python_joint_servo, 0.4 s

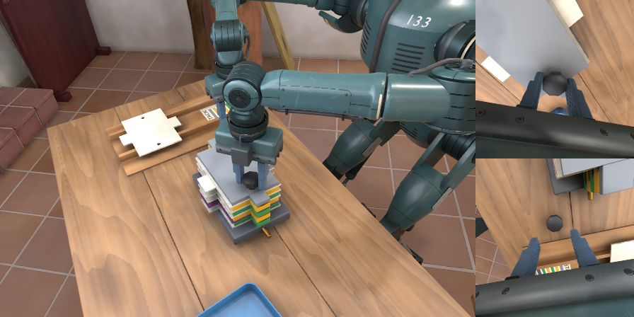R joints 99 31 -93 95 -83 91 -26, 475 -113 103, 1 -1 -100, 100 -1 1, 48. L joints 108 19 -106 69 -71 88 -95, 557 110 130, 0 0 -100, -62 78 0, 35. Torso joints 245. Base. Camera 800 568 671, -32 -66 -68, -87 48 -7
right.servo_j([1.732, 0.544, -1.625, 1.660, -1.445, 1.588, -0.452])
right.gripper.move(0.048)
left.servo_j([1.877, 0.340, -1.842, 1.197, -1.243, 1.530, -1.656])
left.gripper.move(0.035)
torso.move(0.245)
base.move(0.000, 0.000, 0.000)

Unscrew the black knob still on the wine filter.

right.servo_j([1.793, 0.532, -1.584, 1.626, -1.386, 1.661, -0.464])
left.servo_j([1.924, 0.326, -1.926, 1.196, -1.171, 1.486, -0.759])
left.gripper.move(0.000)
